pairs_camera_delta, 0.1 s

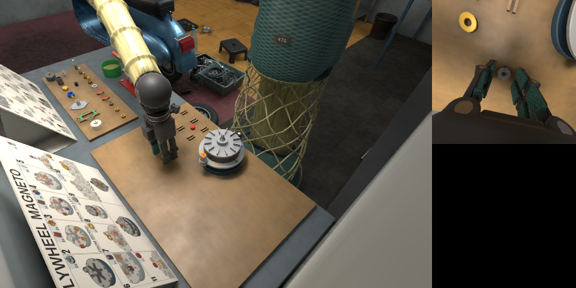R -160 25 796, -3 67 74, 67 56 -49, 42. Base. Camera 655, 3 -67 -74

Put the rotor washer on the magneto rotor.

position x=-1 y=+8 z=+7 rotation rx=-0.1 ry=+0.0 rz=+0.0 | base forward=+0 left=+0 turn_left=+0.0
